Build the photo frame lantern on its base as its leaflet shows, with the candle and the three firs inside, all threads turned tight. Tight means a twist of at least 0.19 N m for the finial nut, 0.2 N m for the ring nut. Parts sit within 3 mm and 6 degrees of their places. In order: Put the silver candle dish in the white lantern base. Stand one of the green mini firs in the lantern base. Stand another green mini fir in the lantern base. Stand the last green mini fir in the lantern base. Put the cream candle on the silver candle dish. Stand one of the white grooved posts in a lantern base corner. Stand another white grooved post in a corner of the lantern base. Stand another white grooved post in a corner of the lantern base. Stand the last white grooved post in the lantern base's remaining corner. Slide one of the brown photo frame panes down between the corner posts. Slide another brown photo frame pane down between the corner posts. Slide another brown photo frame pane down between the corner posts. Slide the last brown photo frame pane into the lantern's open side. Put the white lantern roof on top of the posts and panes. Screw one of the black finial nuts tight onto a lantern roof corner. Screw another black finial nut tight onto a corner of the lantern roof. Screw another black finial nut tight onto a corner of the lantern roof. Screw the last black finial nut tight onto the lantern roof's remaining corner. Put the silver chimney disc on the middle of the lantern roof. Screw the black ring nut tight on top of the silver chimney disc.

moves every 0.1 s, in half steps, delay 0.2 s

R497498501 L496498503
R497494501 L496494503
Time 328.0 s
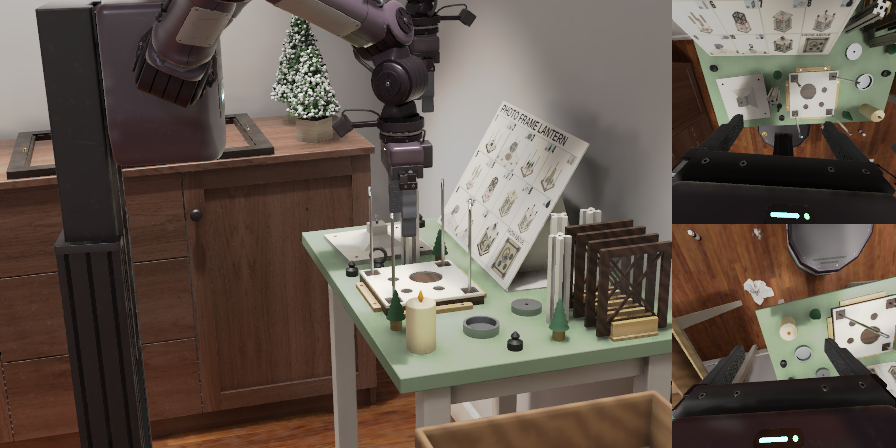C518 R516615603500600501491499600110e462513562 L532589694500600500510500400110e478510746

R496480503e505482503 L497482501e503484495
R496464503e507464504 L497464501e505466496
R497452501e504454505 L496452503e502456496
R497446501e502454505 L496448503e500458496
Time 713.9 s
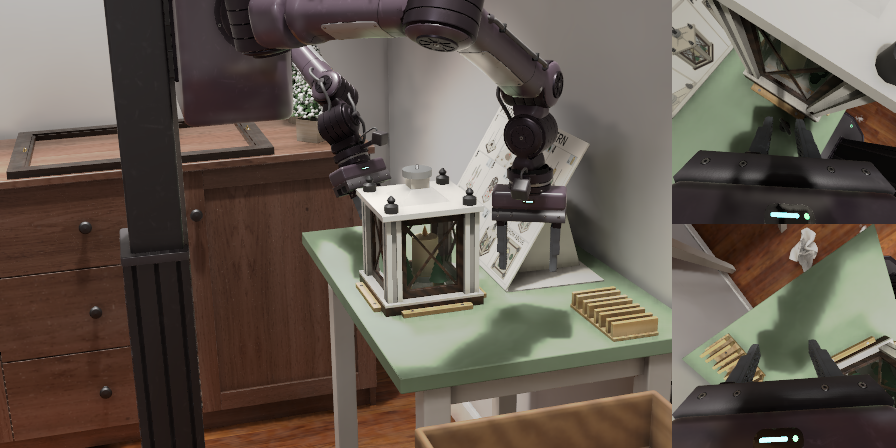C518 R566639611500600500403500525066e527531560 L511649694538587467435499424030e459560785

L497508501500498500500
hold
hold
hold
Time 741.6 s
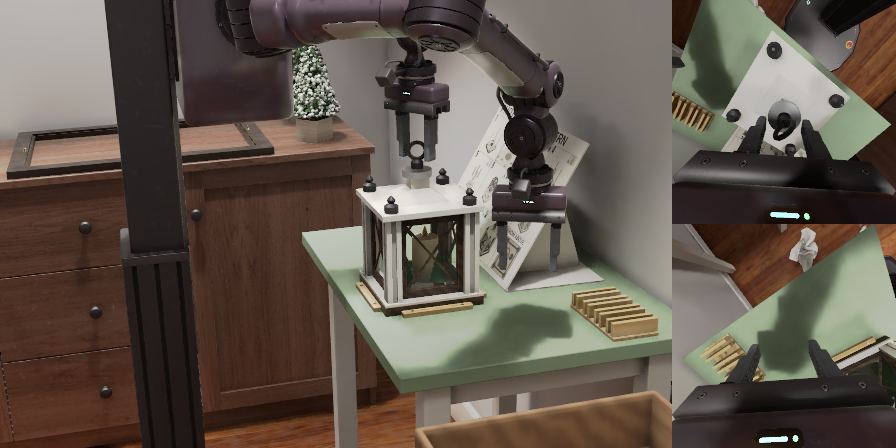C518 R566639611500600500403500525066e527531560 L527606665500600500417500556048e512510732

L496498503500398500500
L497498501500398500500e502504501
L497500501500398500500e499496497
L497500501500400500500
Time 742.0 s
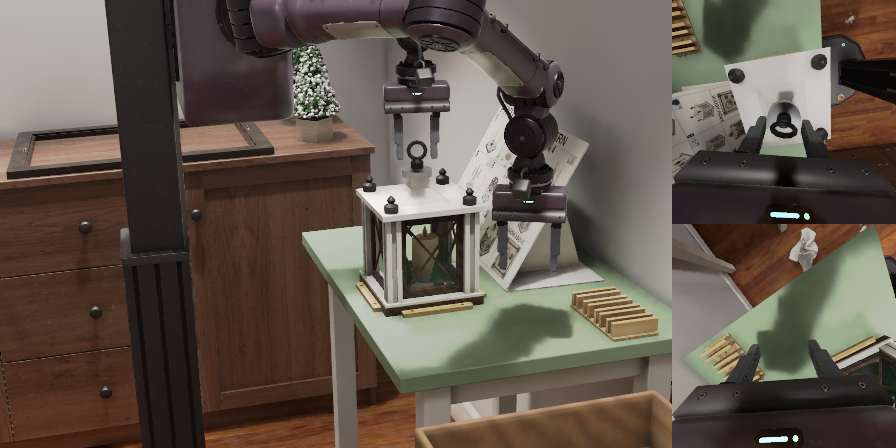C518 R566639611500600500403500525066e527531560 L527606665500600500402500481048e512511733

L497498501500398500500e504508502
L496498503500398500500e500498500
L496500503500422500500
L497500501500464500500
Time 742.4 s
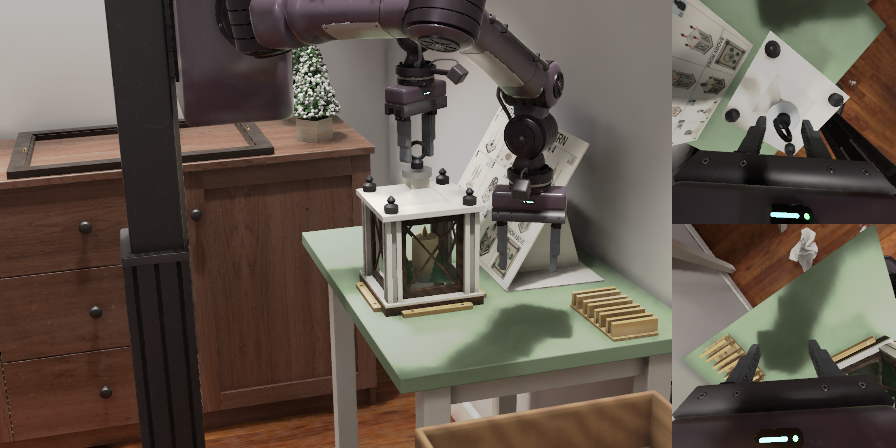C518 R566639611500600500403500525066e527531560 L527606665500600500444500417048e512511732

hold
hold
L496498503498500499460
L496498503498500499460
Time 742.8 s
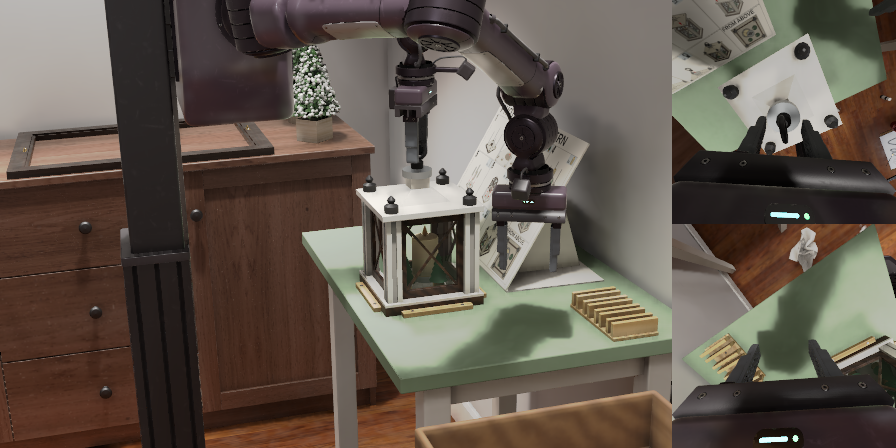C518 R566639611500600500403500525066e527531560 L527606665500600500467500406048e512512733

L497498501500500500460
L497500501500500500460
L497500501500500500472
hold
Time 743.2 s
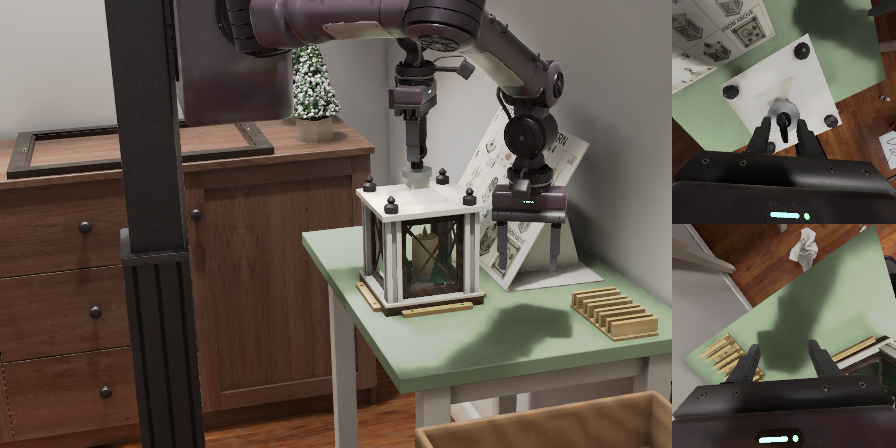C518 R566639611500600500403500525066e527531560 L527606665500600500467500406020e512512733

hold
hold
hold
hold
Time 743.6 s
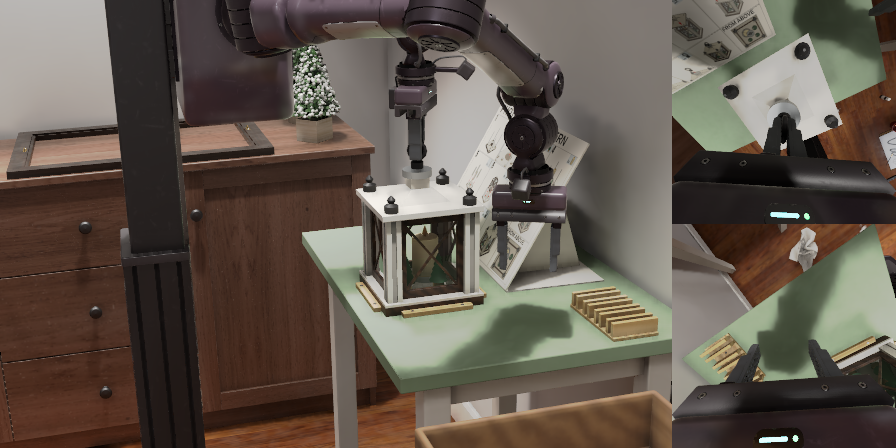C518 R566639611500600500403500525066e527531560 L527606665500600500467500406006e512512733

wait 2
L497498501500516500500e497490496
L497498501500538500500
L497498501500566500500
L497498501500588500500
L497498501500598500500e492474489
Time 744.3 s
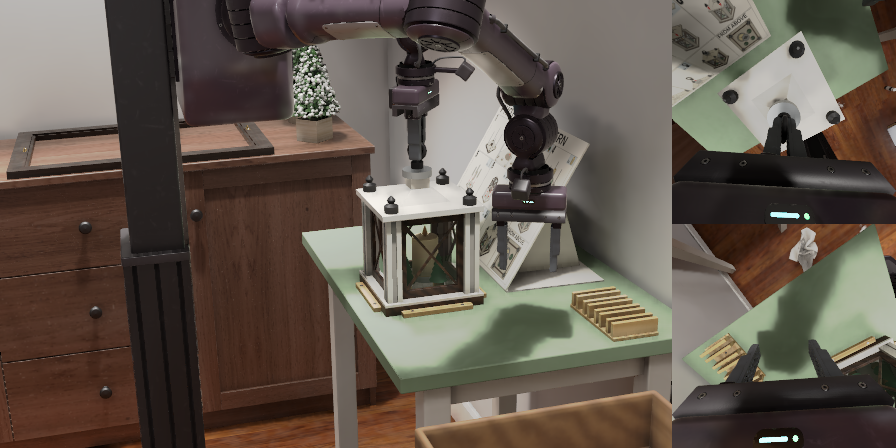C518 R566639611500600500403500525066e527531560 L527606665500600500448500414006e512510732

L497498501500602500500
L497498501500602500500e490472488
L497498501500602500500
L497498501500602500500
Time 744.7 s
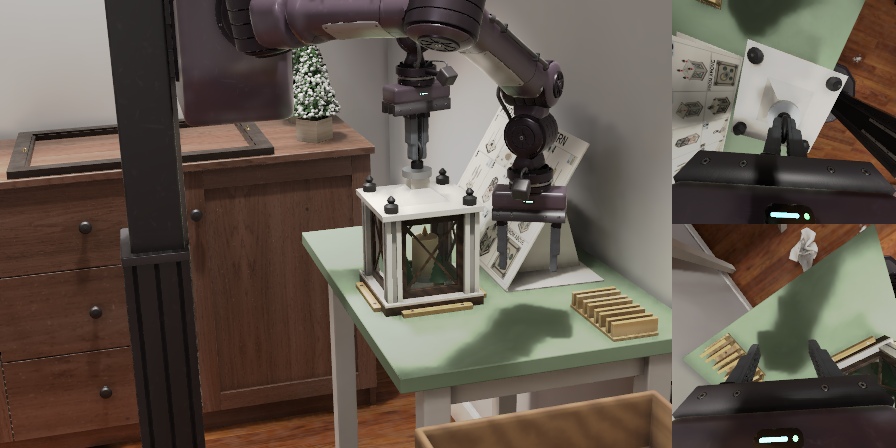C518 R566639611500600500403500525066e527531560 L527606665500600500404500473006e510504730

L497498501500600500500e489474483
L497498501500600500500
L497498501500602500500
L497498501500602500500e487474482
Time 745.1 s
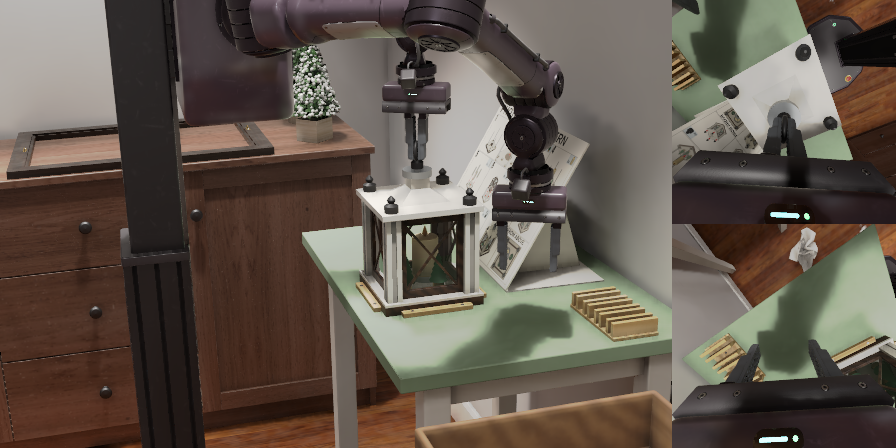C518 R566639611500600500403500525066e527531560 L527606665500600500413500549006e507498726

L497498501500602500500
L497498501500602500500e484474478
L497498501500602500500
L497498501500600500500
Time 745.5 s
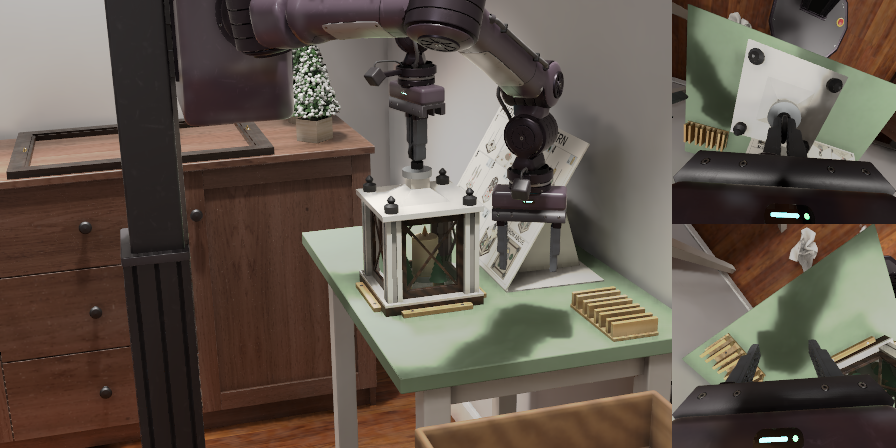C518 R566639611500600500403500525066e527531560 L527606665500600500472500596006e504492722

L497498501500600500500e483476473
L497498501500602500500
L497498501500602500500
L496498503500602500500
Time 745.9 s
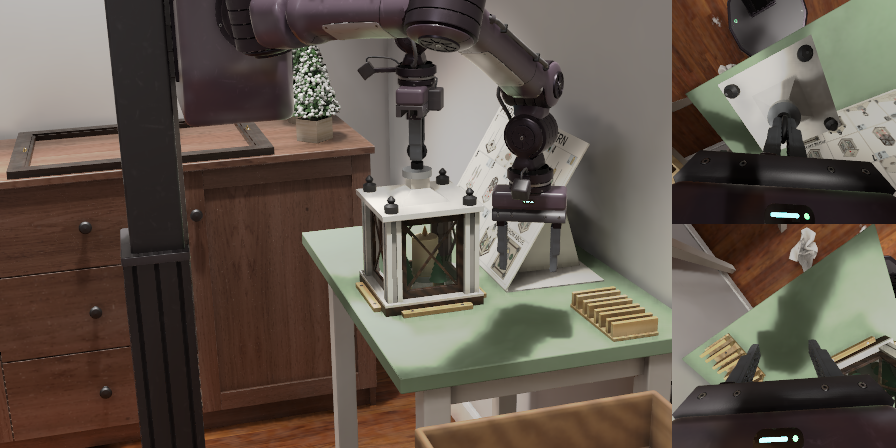C518 R566639611500600500403500525066e527531560 L527606665500600500548500588006e500487717

L496498503500602500500
L496498503500602500500e491490484
L497498501500600500500e500500496
L497498501500600500500e500500496
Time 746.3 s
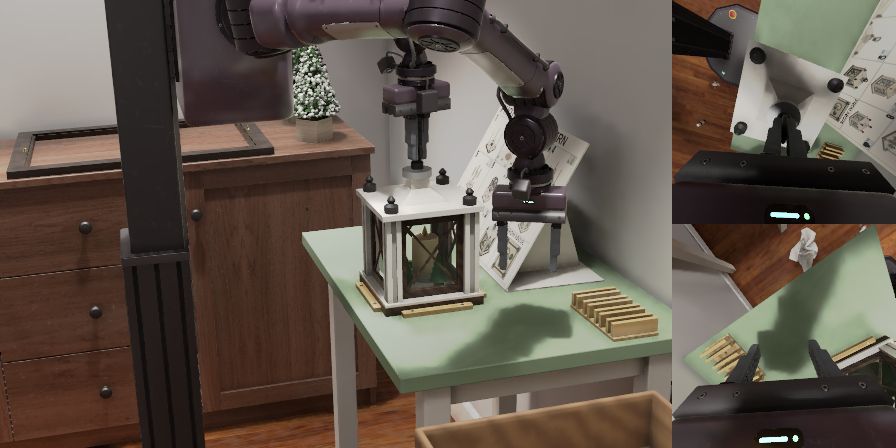C518 R566639611500600500403500525066e527531560 L527606665500600500596500528006e496483713

L497498501500602500500e503502499
L497498501500602500500e503502499
L497496501500602500500e503502499
L497496501500602500500e504502502
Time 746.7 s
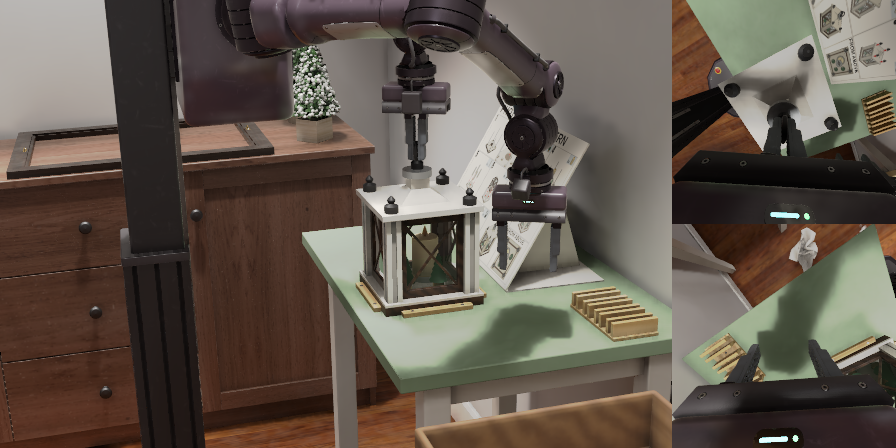C518 R566639611500600500403500525066e527531560 L527606665500600500588500453006e496483712

L497496501500600500500e500500496
L497496501500600500500
L497496501500594500500
L497496501500558500500
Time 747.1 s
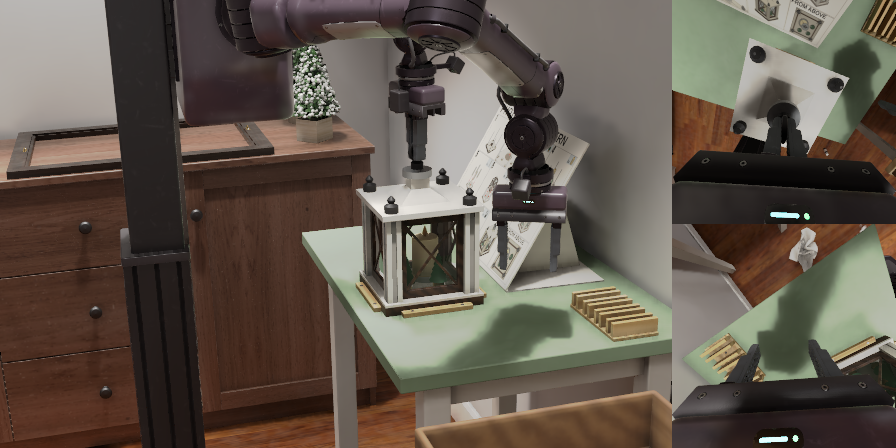C518 R566639611500600500403500525066e527531560 L527606665500600500530500405006e495482711

L497496501500520500500
hold
hold
hold
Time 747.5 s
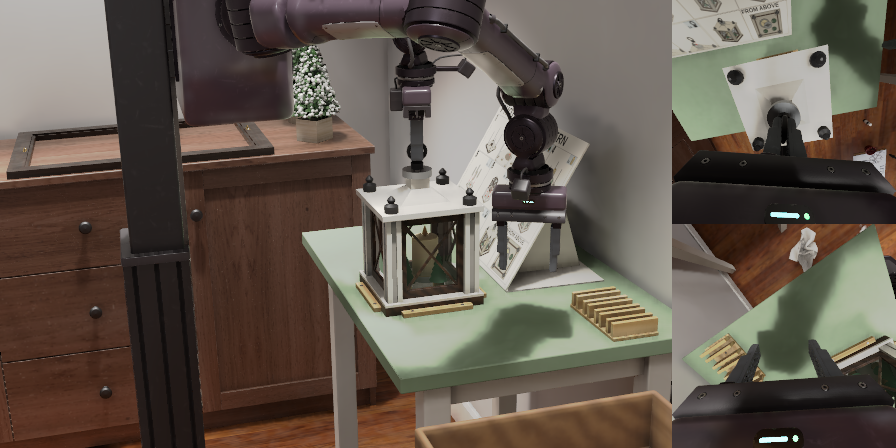C518 R566639611500600500403500525066e527531560 L527606665500600500494500400006e494481709

hold
L497496501500500500540
L497496501500500500540
L497496501500500500540
L497496501500500500540
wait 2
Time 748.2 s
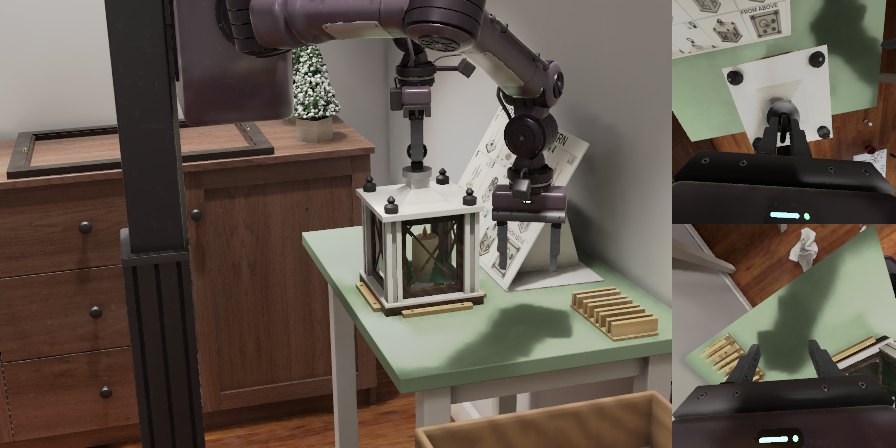C518 R566639611500600500403500525066e527531560 L527606664500600500494500400029e494481709

hold
hold
L496500503500490500500
L496500503500476500500
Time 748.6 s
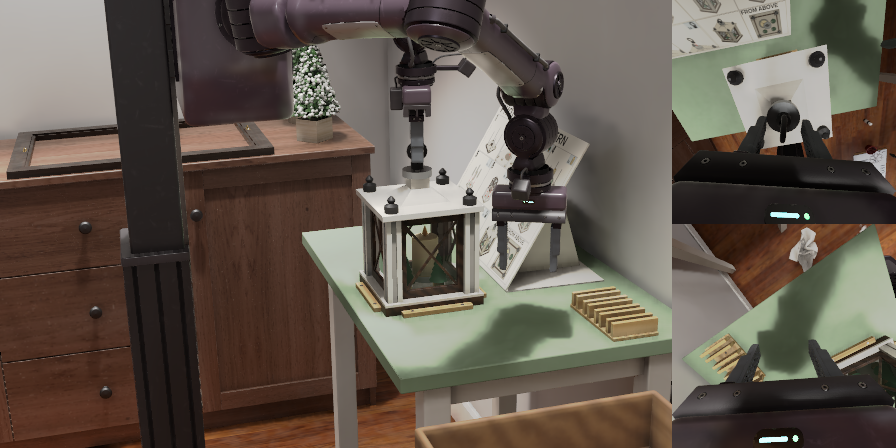C518 R566639611500600500403500525066e527531561 L527606665500600500494500400047e494481709

L497500501500450500500
L497500501498422499500
L496500503500406500500
L496500503500400500500
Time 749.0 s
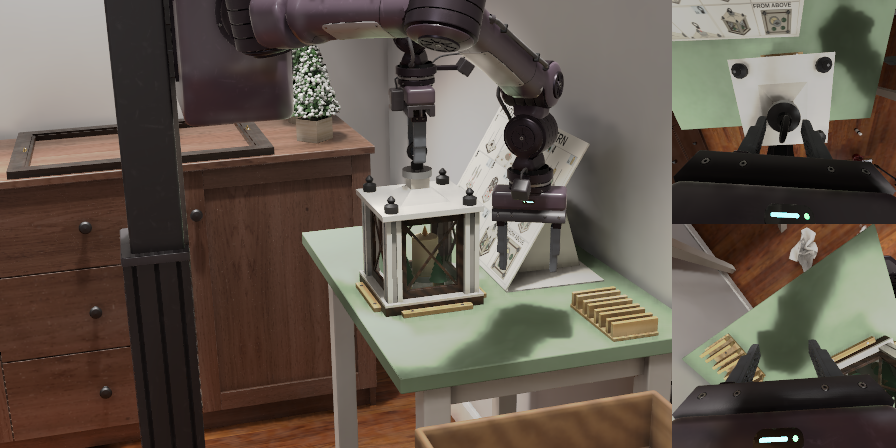C518 R566639611500600500403500525066e527531561 L527606664500600500523500403047e496483713

L497500501501398498500
L497498501500400500500e518522518
L497498501500400500500
L497498501501398498500
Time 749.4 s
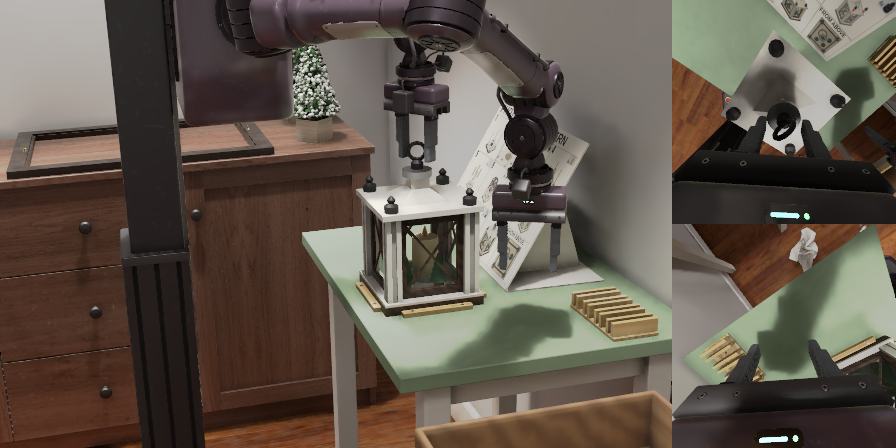C518 R566639611500600500403500525066e527531560 L527606665500600500584500446047e501488718

L497500501500398500500
L498500504500400500500
L498498504500400500500
L496498500500398500500e514524512
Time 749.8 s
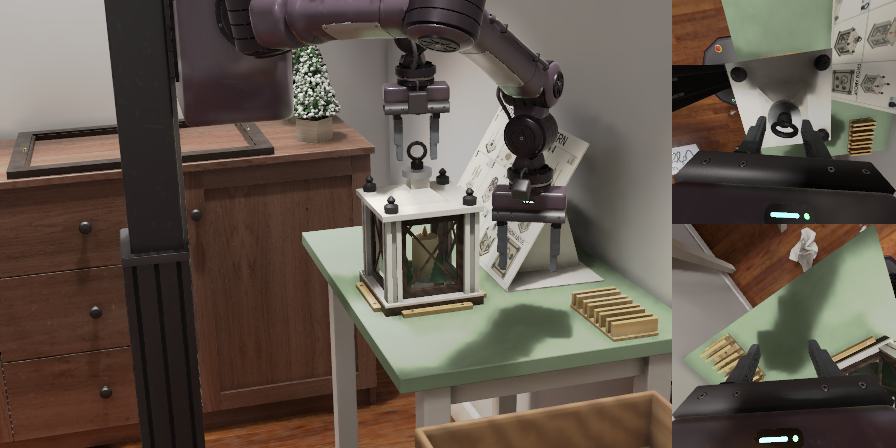C518 R566639611500600500403500525066e527531560 L527606665500600500598500521047e505494723

L496500500501398498500
L497500501501400498500
L497498501500400500500
L498498504500400500500
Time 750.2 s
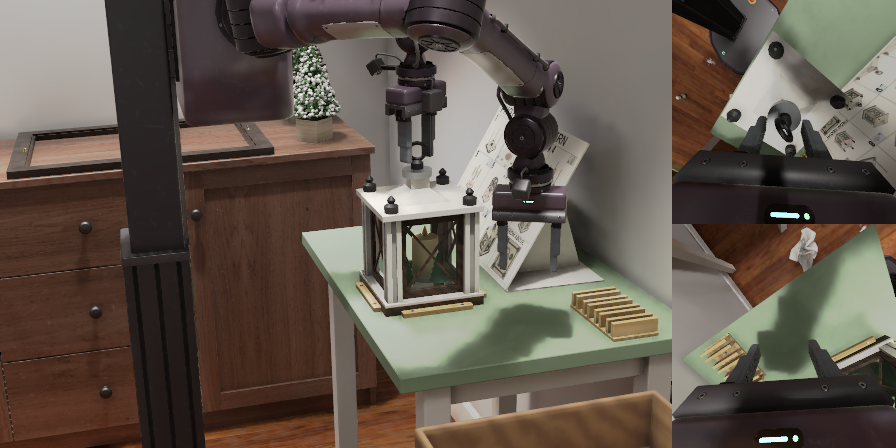C518 R566639611500600500403500525066e527531560 L527606665500600500555500584047e508499727

L496500503500400500500e511524510
L497500501500398500500
L497498501501400498500
L497498501500400500500
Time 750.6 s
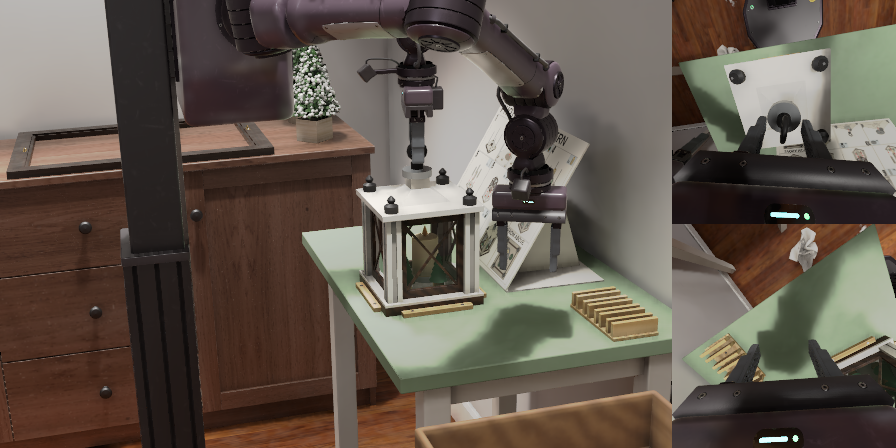C518 R566639611500600500403500525066e527531560 L527606665499600500481500598047e510505730

L497498501500400500500e508524506
L496500503500398500500
L496500503500398500500e502506501
L497498501500400500500e500498496
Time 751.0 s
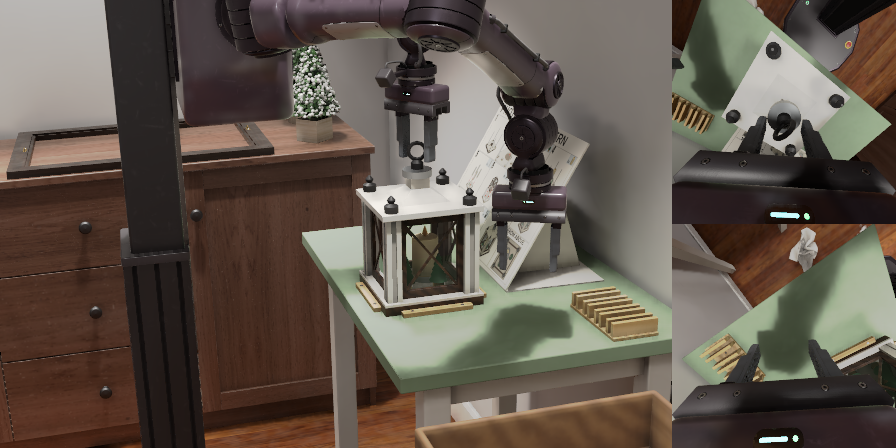C518 R566639611500600500403500525066e527531560 L527606665500600500418500557047e512511733

L497498501500400500500e500498496
L497500501500398500500e500498496
L496498503500398500500
L496498503500400500500e501502498
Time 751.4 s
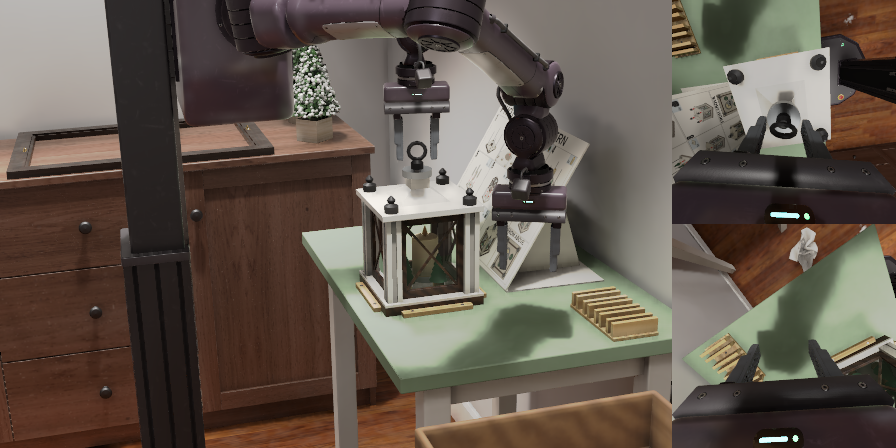C518 R566639611500600500403500525066e527531560 L527606665500600500402500482047e512510732

L497500501500400500500e500498496
L497500501500400500500
L497498501500422500500
L498498504500462500500
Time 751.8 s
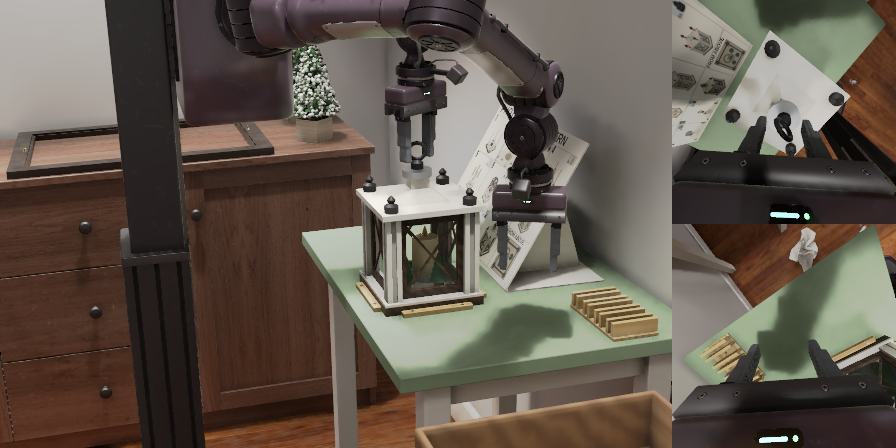C518 R566639611500600500403500525066e527531560 L527606665500600500442500418047e512512733

hold
hold
L496498500500502500460
L496498500500500500460
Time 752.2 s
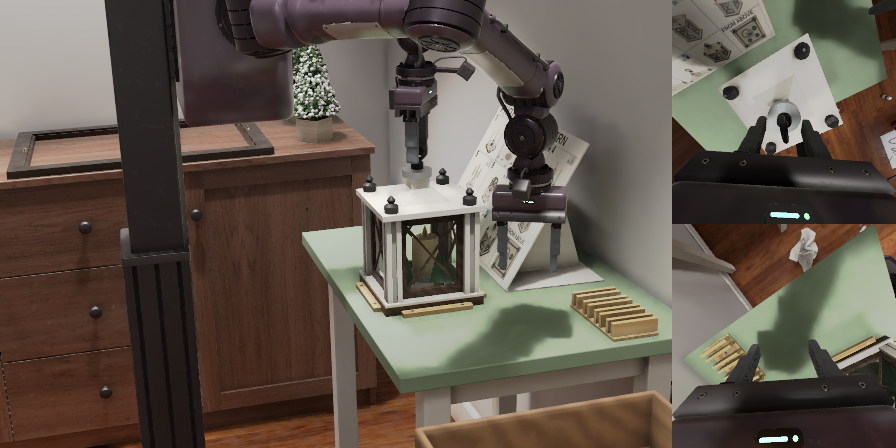C518 R566639611500600500403500525066e527531560 L527606665500600500466500406047e513513733

L497500501500500500460
hold
hold
L497498501498500499461
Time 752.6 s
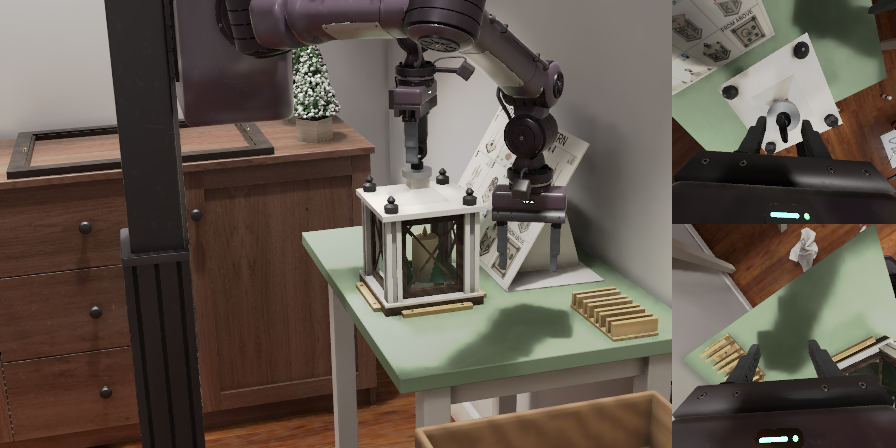C518 R566639611500600500403500525066e527531560 L527606665500600500466500406046e513513733

hold
L497498501
hold
L497498501500500500500
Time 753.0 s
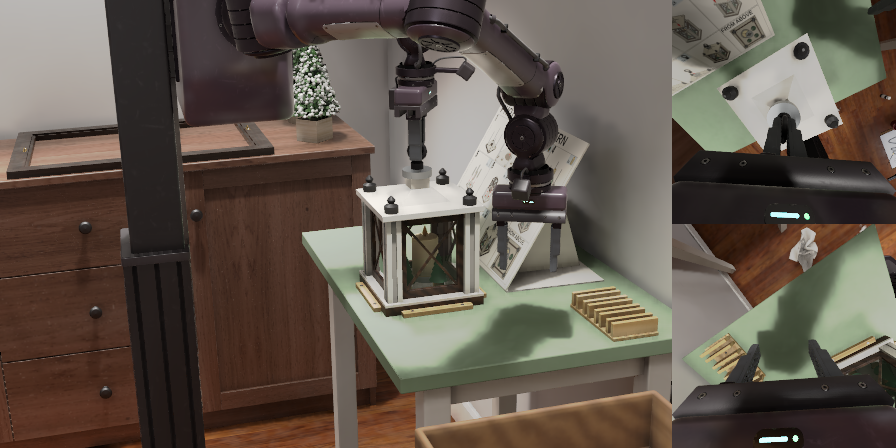C518 R566639611500600500403500525066e527531560 L527606665500600500466500406007e513513733

hold
hold
L497498501500516500500e498490495
L497498501500538500500
L497498501500568500500
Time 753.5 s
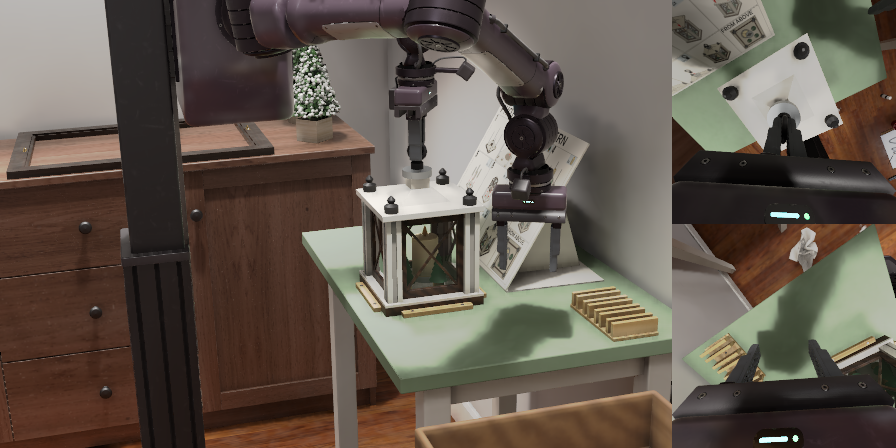C518 R566639611500600500403500525066e527531560 L527606665500600500461500408006e512512733

L497498501500594500500
L497498501500604500500e492472489
L497498501500608500500
L497498501500608500500
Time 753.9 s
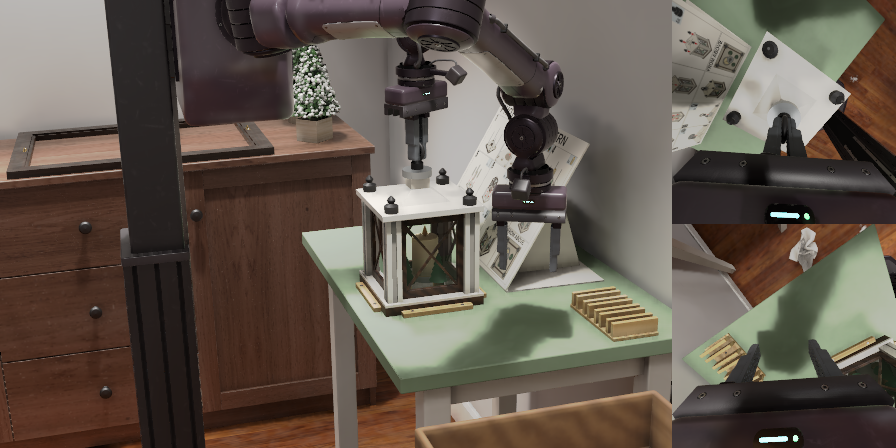C518 R566639611500600500403500525066e527531560 L527606665500600500413500450006e511508731

L497498501500608500500e490472485
L497498501500608500500
L497498501500608500500
L497498501500608500500e487470482
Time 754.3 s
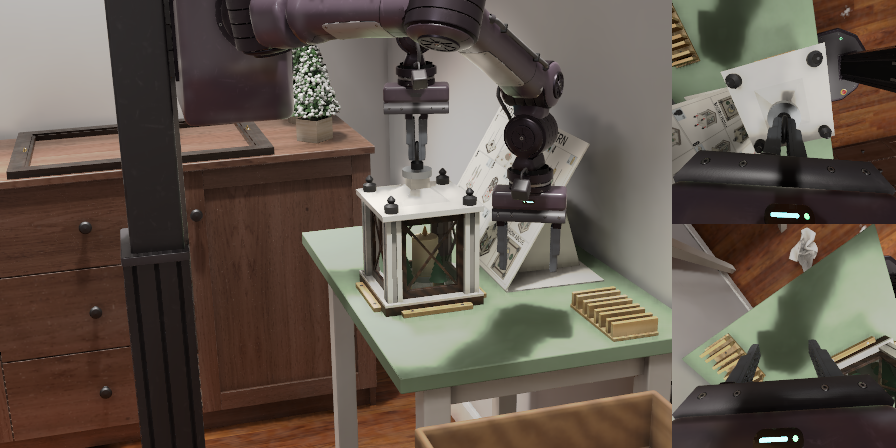C518 R566639611500600500403500525066e527531560 L527606665500600500405500531006e509502728

L497498501500608500500
L497498501500608500500
L497498501500608500500e484472478
L497498501500608500500
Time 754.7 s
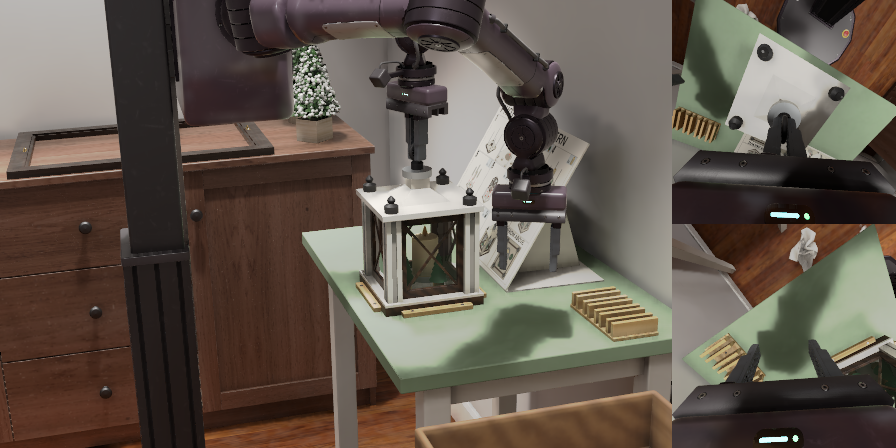C518 R566639611500600500403500525066e527531560 L527607665500600500459500591006e506496725

L497498501500606500500
L497498501500606500500e482474475
L497498501500608500500
L497498501500608500500
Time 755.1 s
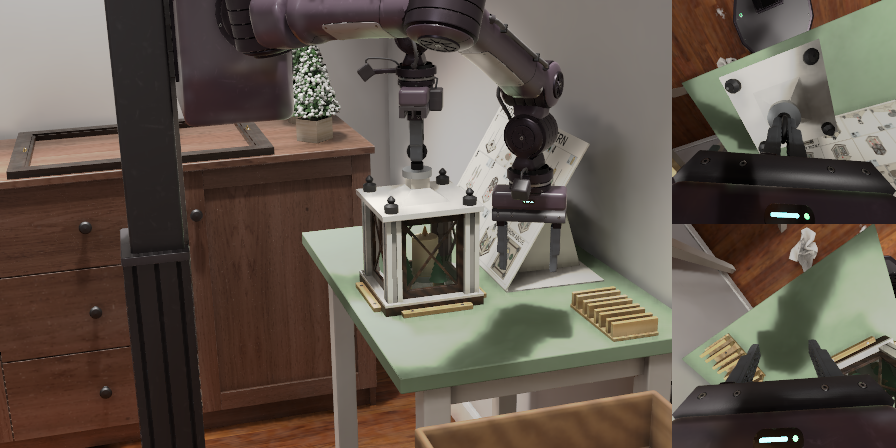C518 R566639611500600500403500525066e527531560 L527607665500600500538500592006e502489720

L497498501500608500500
L497498501500608500500e481476467
L497498501500608500500e488486480
L497498501500608500500e497496494
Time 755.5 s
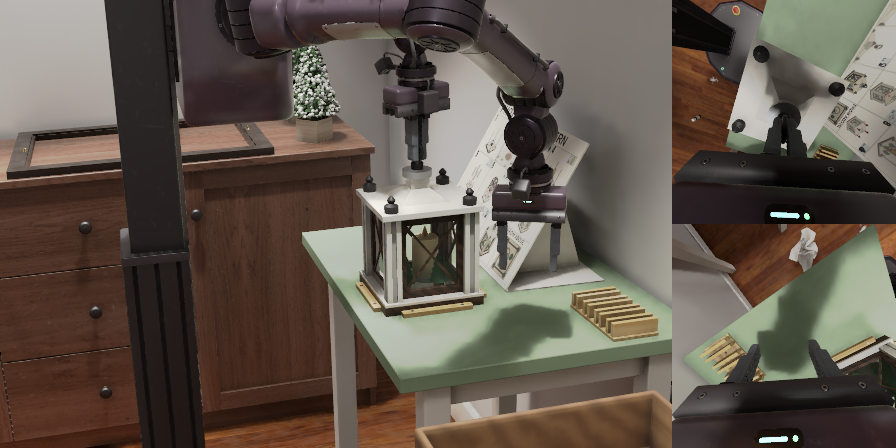C518 R566639611500600500403500525066e527531560 L527607665500600500594500534006e498484713

L497496501500608500500e499500497
L497496501500608500500e503502499
L497496501500608500500e499500497
L497496501500608500500e501500498
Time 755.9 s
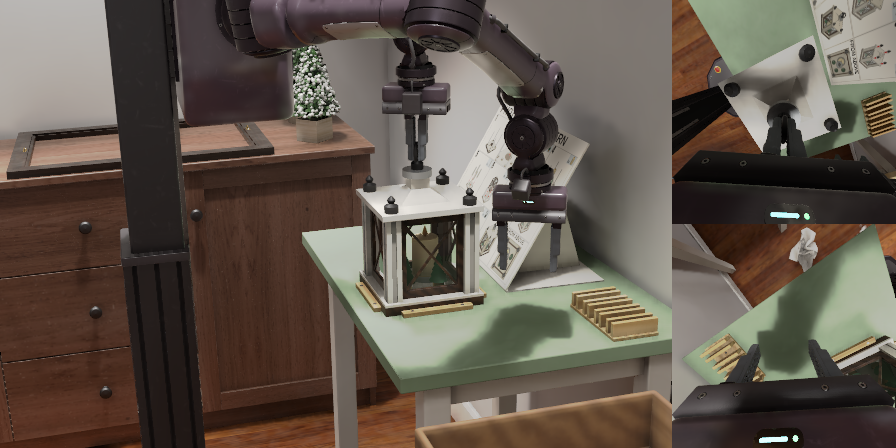C518 R566639611500600500403500525066e527531560 L527607665500600500588500453006e497483713

L497496501500608500500
L497496501500608500500
L497496501500600500500
L497496501500562500500
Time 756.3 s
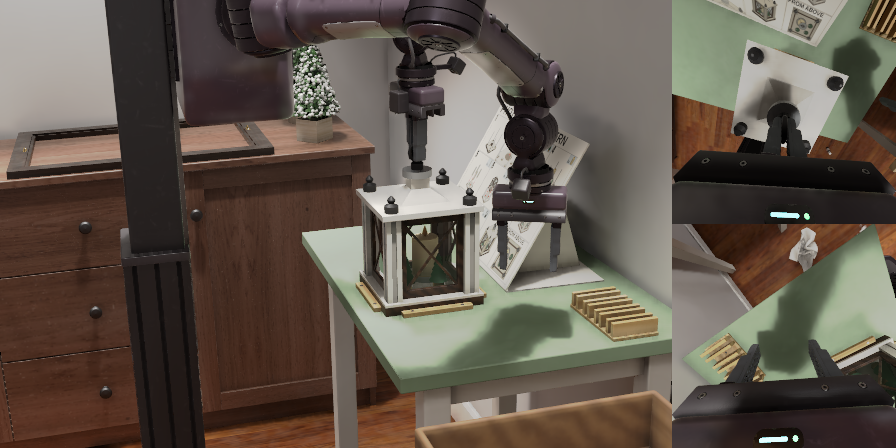C518 R566639611500600500403500525066e527531560 L527607665500600500525500403006e495481710

hold
hold
hold
hold
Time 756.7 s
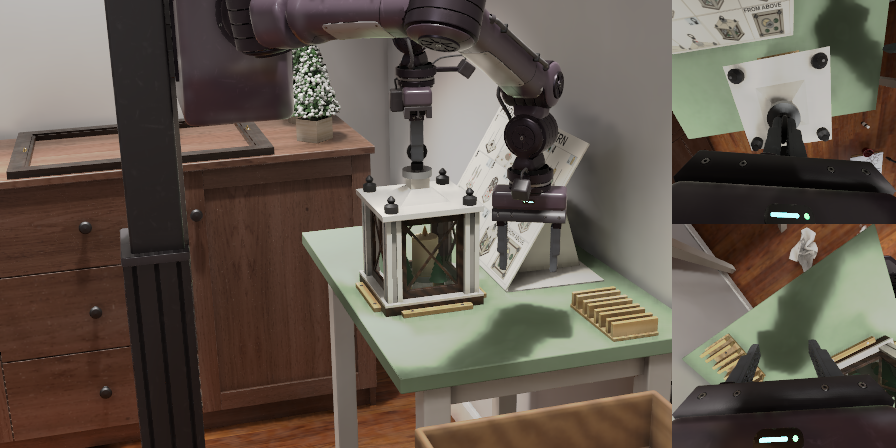C518 R566639611500600500403500525066e527531560 L527607665500600500498500400006e493480708

hold
hold
L497494501
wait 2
L497494501500500500540
L497494501500500500540
L497494501500500500540
L496494503500500500539
hold
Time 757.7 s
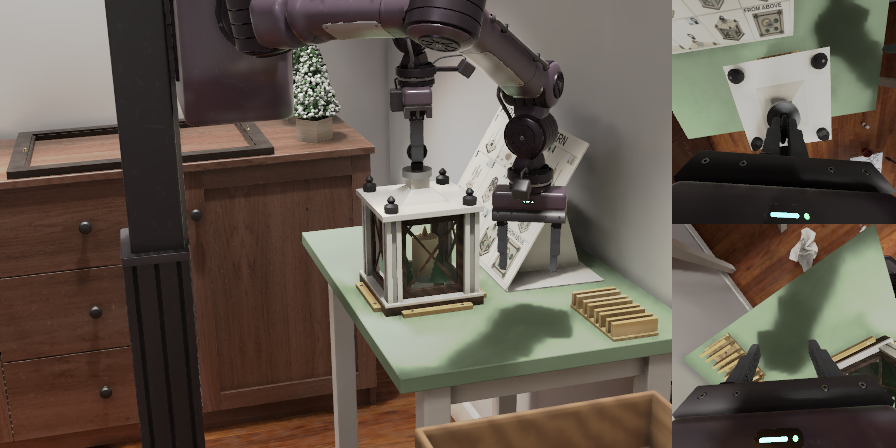C518 R566639611500600500403500525066e527531560 L527606664500600500498500400024e493480708

hold
hold
L497500501
L497500501500492500500
